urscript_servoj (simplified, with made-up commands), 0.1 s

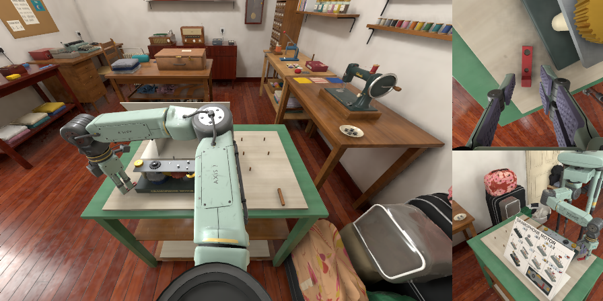R joints 12 105 -94 95 -76 85 121, 663 309 816, 0 0 -100, -64 -77 0, 36. Torso joints 580. Camera 239 -14 1316, 73 -12 -67, -16 -99 0
servoj([0.2150, 1.8277, -1.6473, 1.6558, -1.3214, 1.4783, 2.1123])
rq_move(179)
set_torso([0.580])

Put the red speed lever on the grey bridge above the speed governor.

servoj([0.2144, 1.8273, -1.6486, 1.6545, -1.3223, 1.4764, 2.1195])
